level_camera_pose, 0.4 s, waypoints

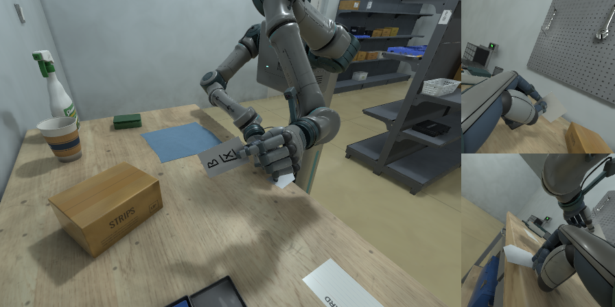R 129 377 493, 16 77 -62, 18 -64 -75, 0, tips 22 45 80, 18 50 119, 6 36 87, -9 31 78, -19 32 71. L 28 215 345, -93 30 -22, -10 36 93, 0, tips 22 -49 119, 21 -59 122, 6 -36 86, -9 -31 78, -20 -32 71. Camera 383, 2 52 85, 100 -3 0
R532594373516577438518436425000t500500500i500500500m500500500r500500500l500500500 L507554336407530478490536593000t500500500i500500500m500500500r500500500l500500500

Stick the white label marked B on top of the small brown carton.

R532595373516577439518437425000i500498499m500500501 L492552336407533481504559580000t501493497i500508498l500500501
